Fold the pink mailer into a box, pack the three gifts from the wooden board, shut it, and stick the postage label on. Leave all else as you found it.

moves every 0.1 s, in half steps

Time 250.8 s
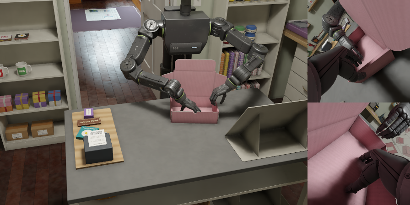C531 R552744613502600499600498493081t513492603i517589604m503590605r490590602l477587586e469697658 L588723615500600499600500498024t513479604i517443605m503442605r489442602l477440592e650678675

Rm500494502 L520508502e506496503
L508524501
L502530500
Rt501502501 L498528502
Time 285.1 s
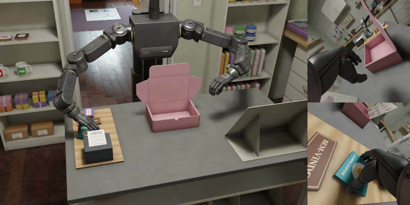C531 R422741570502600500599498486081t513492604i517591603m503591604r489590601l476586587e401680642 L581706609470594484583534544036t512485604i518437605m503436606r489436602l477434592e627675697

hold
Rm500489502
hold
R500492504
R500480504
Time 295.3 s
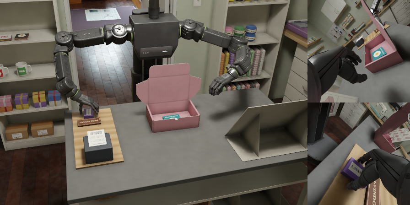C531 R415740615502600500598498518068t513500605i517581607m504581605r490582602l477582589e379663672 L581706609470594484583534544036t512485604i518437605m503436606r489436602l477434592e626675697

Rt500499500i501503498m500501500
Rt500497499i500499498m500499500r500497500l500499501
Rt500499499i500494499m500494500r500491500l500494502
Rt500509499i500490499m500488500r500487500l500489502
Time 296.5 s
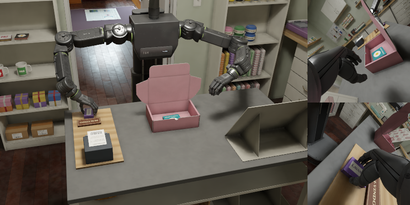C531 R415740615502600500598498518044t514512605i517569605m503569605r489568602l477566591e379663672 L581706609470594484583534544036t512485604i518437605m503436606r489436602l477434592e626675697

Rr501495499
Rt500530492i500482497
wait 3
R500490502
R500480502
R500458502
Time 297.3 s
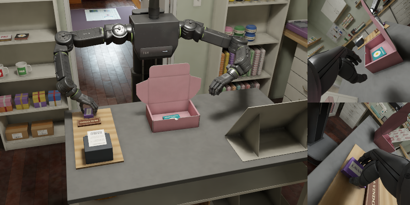C531 R415739615502600500598498518044t514512605i517569605m503568605r490568602l476565591e379663672 L581706609470594484583534544036t512485604i518437605m503436606r489436602l477434592e626675697

R502436502
R502406502
R506388500
R531390491500498500500
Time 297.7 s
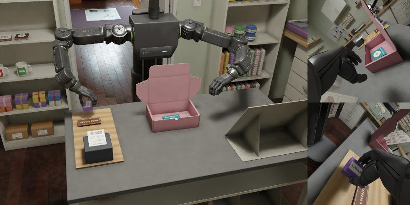C531 R416725614502600500598498518044t514512605i517569605m503568605r490568602l476565591e378659676 L581706609470594484583534544036t512485604i518437605m503436606r489436602l477434592e626675697

R563408481500496500500
R594440468502494500500
R611470461t499530492
R621490458500496500500e532534419
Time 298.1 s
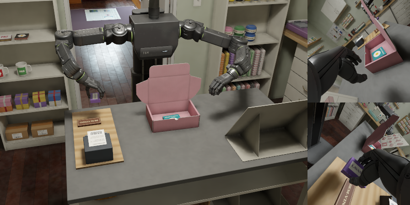C531 R429713609502600500598498520044t513512605i517568605m503568605r490568602l476565591e380661670 L581706609470594484583534544036t512485604i518437605m503436606r489436602l477434592e626675697

R623498460500496498500e541530414
R625498460498494498500e549526412
R625500460e557530411
R625500458498496500500e565526410
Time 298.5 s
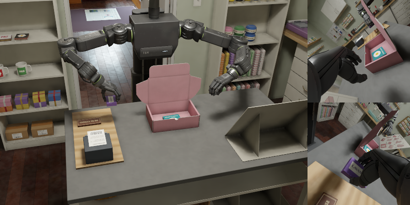C531 R450713601502600501597498523044t512512605i517568605m503568605r490568602l476565591e387666655 L581706609470594484583534544036t512485604i518437605m503436606r489436602l477434592e626675697

R625502458500496498500
R623500460500494498500
R623500462
R626500468498496500500
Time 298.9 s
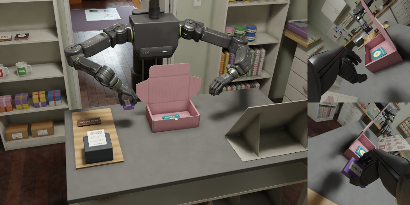C531 R472713594502600501597498526044t512512605i517568605m503568605r490568602l476565591e401670640 L581706609470594484583534544036t512485604i518437605m503436606r489436602l477434592e627675697

R629502477498496500500e593508432
R630500491498494500500
R629500508
R628500522498496498500
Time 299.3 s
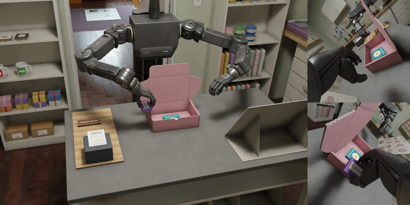C531 R495713591501600501596499529044t512512605i517568605m503568605r490568602l476565591e416672629 L581706609470594484583534544036t512485604i518437605m503436606r489436602l477434592e627675697

R625500534
R624502542498498498500e580506471
R620510544e580504475
R606534542e577514482
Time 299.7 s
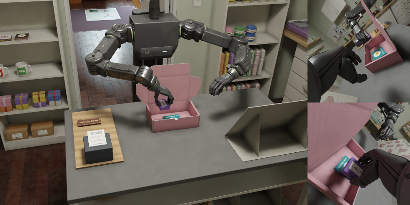C531 R517714596501600501595499530044t512512605i517568605m503568605r490568602l476565591e430673623 L581706609470594484583534544036t512485604i518437605m503436606r489436602l477434592e627675697

R585558537e565528491
R552576526e542540501
R523580514e523540506
R502580506e511540509
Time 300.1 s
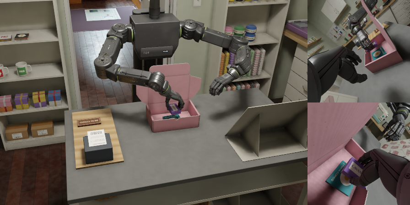C531 R528725601501600501595499530044t512512605i517568605m503568605r490568602l476565591e439678622 L581706609470594484583534544036t512485604i518437605m503436606r489436602l477434592e627675697

R496576502e509536509
R496556502
R498536502
R498522502
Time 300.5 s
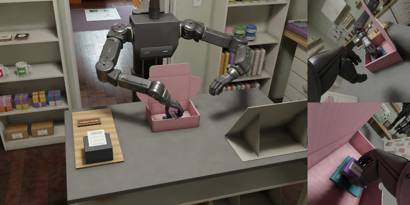C531 R528736601502600501595498530044t512512605i517568605m503568605r490568602l476565591e440683624 L581706609470594484583534544036t512485604i518437605m503436606r489436602l477434592e627675697

R498516502t502530492m501490498r500496500
hold
hold
hold
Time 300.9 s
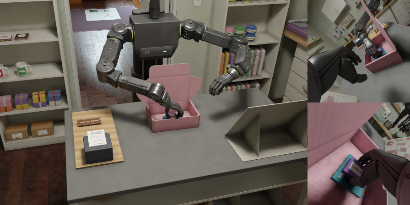C531 R528738601502600500595498530044t513512605i517568605m504568605r489569602l476565591e440684624 L581706609470594484583534544036t512485604i518437605m503436606r489436602l477434592e627675697

hold
hold
R496500502
R494500502
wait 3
Rt501523495i500487498m500492498r500496500
Rt500508499i500496500m500497500r500499500
Rt500499500i500501500m500501500r500501500l500501500
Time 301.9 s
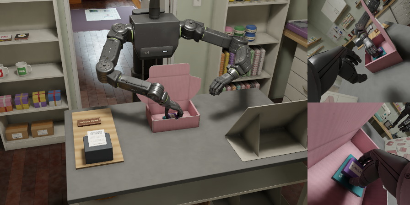C531 R528738601502600500595498530047t513510605i518569605m504569606r489569602l476565591e440684624 L581706609470594484583534544036t512485604i518437605m503436606r489436602l477434592e627675697

Rt500499500r500502500l500502500
Rt500499500i500502500m500502500r500502500l500503500
Rt500498500i500502500m500502500r500503500l500503500
Rt500494500i500506500m500506500r500506500l500507500
Rt500489500i500510500m500510500r500510500l500512499
Rt500486500i500513500m500514500r500514500l500513497
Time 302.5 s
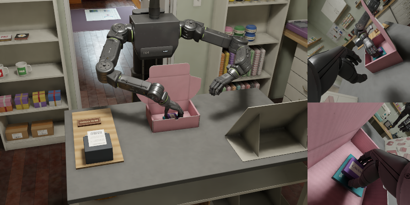C531 R528738601502600500595498530060t513504605i518576605m504576606r489576602l476574591e440684624 L581706609470594484583534544036t512485604i518437605m503436606r489436602l477434592e627675697

Rt500490500i500508500m500509500r500509500
Rr500504500l500506498
hold
Rt500501500
Rm500499500
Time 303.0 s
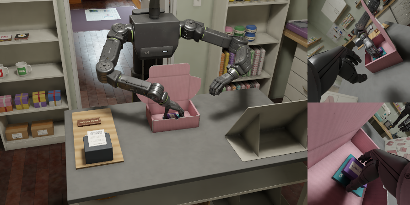C531 R528738601502600500595498530078t513494605i518584606m504585606r489585603l477583589e440684624 L581706609470594484583534544036t512485604i518437605m503436606r489436602l477434592e627675697

R498490502
R498454502
R494412500
R480386496
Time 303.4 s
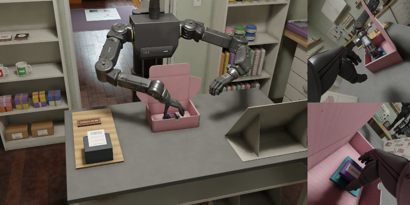C531 R528732601502600500595498530077t513495605i518584606m504584606r489585603l477583589e439682623 L581706609470594484583534544036t512485604i518437605m503436606r489436602l477434592e627675697

R461386489500502500500e465446493
R430410480502512500500e440452503
R403440470502524500500
R384468461502538500500
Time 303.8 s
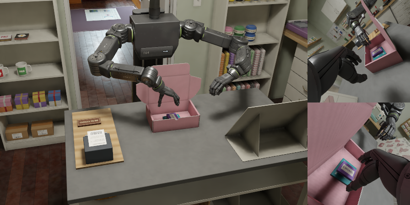C531 R518715598502600500597498524077t513495605i518584606m504584606r489585603l477583589e429673624 L581706609470594484583534544036t512485604i518437605m503436606r489436602l477434592e627675697

R378484458500548500500
R375494462500554500500
R373496466500556500500
R372498476500556500500e405478560
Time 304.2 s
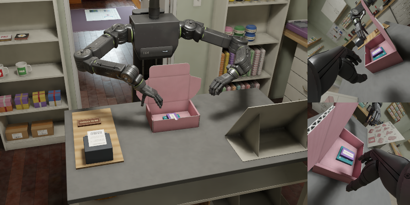C531 R497713591503600499600497494077t513495605i518584606m504584606r489585603l477583589e411671632 L581706609470594484583534544036t512485604i518437605m503436606r489436602l477434592e627675697

R372498484500556502500
R371498496500558502500
R370498507502558500500
R370498511502558500500
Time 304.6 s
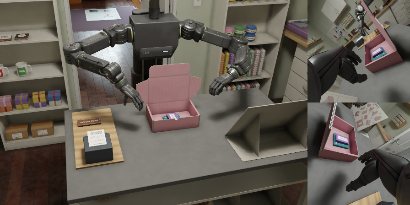C531 R474713589502600499591498460077t513495605i518584606m504584606r489585603l477583589e394667645 L581706609470594484583534544036t512485604i518437605m503436606r489436602l477434592e627675697

R371500515500556500500
R371500515500556502500
R371500515500556502500
R371500515502556500500
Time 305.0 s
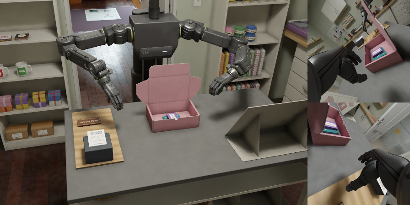C531 R451713592501600498572498431077t513495605i518584606m504584606r489585603l477583589e383663662 L581706609470594484583534544036t512485604i518437605m503436606r489436602l477434592e627675697

R373500512500556500500
R373506514500556500500
R379518512500556502500
R404552510500558502500
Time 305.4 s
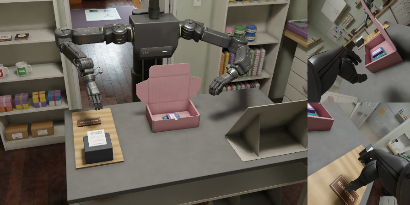C531 R429715594501600498545497411077t513495605i518584606m504584606r489585603l477583589e377659677 L581706609470594484583534544036t512485604i518437605m503436606r489436602l477434592e626675697

R438578507500554502500
R472568504500538500500
hold
hold
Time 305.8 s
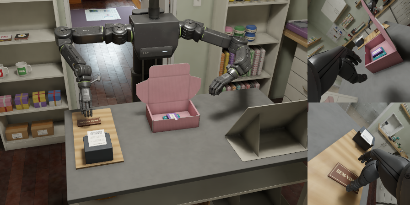C531 R421725594501600498521498402077t513495605i518584606m504584606r489585603l477583589e377659678 L581706609470594484583534544036t512485604i518437605m503436606r489436602l477434592e626675697

hold
R500500502
R500504502
R498524504500498502500
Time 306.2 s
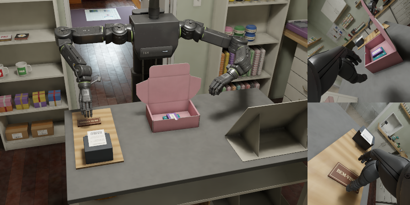C531 R421726594501600498521498402077t513495605i518584606m504584606r489585603l477583589e377659678 L581706609470594484583534544036t512485604i518437605m503436606r489436602l477434592e626675697

R495546506500496502500
R493562509500494502500
R493566509500494500500
R495552508
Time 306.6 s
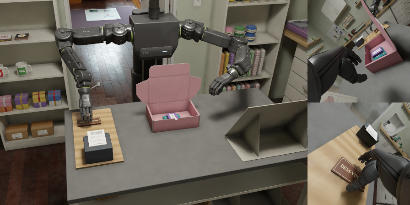C531 R420735595500600498524498403077t513495605i518584606m504584606r489585603l477583589e378660676 L581706609470594484583534544036t512485604i518437605m503436606r489436602l477434592e626675697

R498534504
R500520502
R500516502
hold
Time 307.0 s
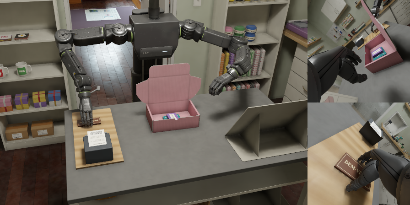C531 R420741596500600498524498403077t513495605i518584606m504584606r489585603l477583589e378662675 L581706609470594484583534544036t512485604i518437605m503436606r489436602l477434592e626675697

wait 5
R502498502
hold
hold
hold
Rt500503500i500498500m500498500r500498500l500497501
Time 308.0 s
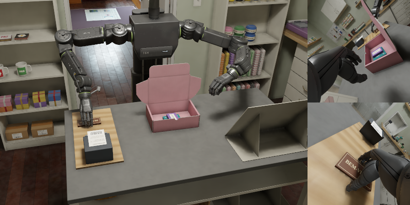C531 R420741596500600498524498403077t513495605i518584606m504584606r489585603l477583589e378662674 L581706609470594484583534544036t512485604i518437605m503436606r489436602l477434592e626675697

Rt500508500i500492500m500493500r500493500l500492503
Rt500511500i500489500m500489500r500489500l500488503
Rt500511500i500490500m500489500r500489500l500490501
Rt500511500i500490500m500489500r500489500l499498499
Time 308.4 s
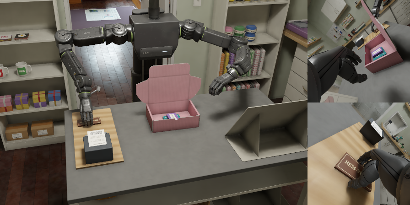C531 R420741596500600498524498403056t513505605i518574606m504574606r489575603l478569593e378662674 L581706609470594484583534544036t512485604i518437605m503436606r489436602l477434592e626675697

Rt500503500i500499500m500499500r500494500
Rt501514499i500495500m500498499l499502499
Rt501526496i500490499m500496499
Rt501531494i500486499m500493499r501497499
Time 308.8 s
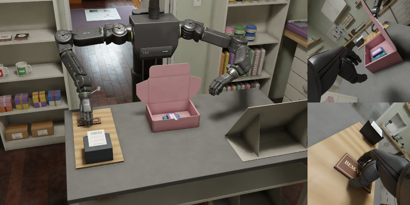C531 R420741596500600498524498403051t514509605i518571606m503572605r489571603l477570591e378662674 L581706609470594484583534544036t512485604i518437605m503436606r489436602l477434592e626675697

Rt500528494i500485498m500492498
Rt500530493i500482497m500489498l500497500
Rr500495500
hold
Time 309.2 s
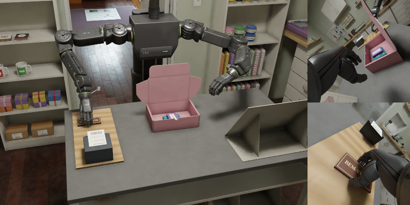C531 R420741596500600498524498403049t513509605i518571605m503571605r489571602l477567591e378662674 L581706609470594484583534544036t512485604i518437605m503436606r489436602l477434592e626675697

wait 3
R502492502
R502480502
R500458502
R500434502
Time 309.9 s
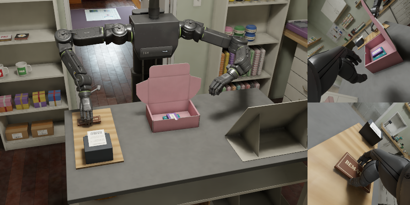C531 R420738596500600498524498403049t513509605i518571605m503571605r489570602l477567591e378661675 L581706609470594484583534544036t512485604i518437605m503436606r489436602l477434592e626675697

R500406502500496500500
R508384501500490500500
R534386499500470500500
R568404496500450500500
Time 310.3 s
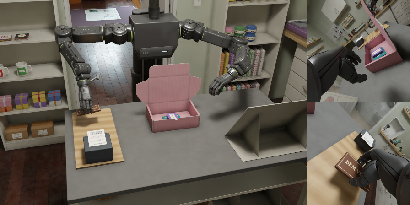C531 R422721595500600498530498405049t513509605i518571605m503572605r489569602l477567591e377657680 L581706609470594484583534544036t512485604i518437605m503436606r489436602l477434592e626675697

R602438494500434500500
R622468490500428500500
R631490487500428498500
R635498487500428498500e542532398
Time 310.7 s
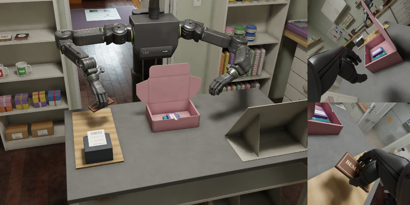C531 R441713593500600498565499424049t512510605i518571605m503572605r489568602l477567591e380661670 L581706609470594484583534544036t512485604i518437605m503436606r489436602l477434592e626675697

R636500489500428498500e552528395
R634500489500428500500e563526392
R634500489500428500500e575528392
R634500489500428500500e586528395
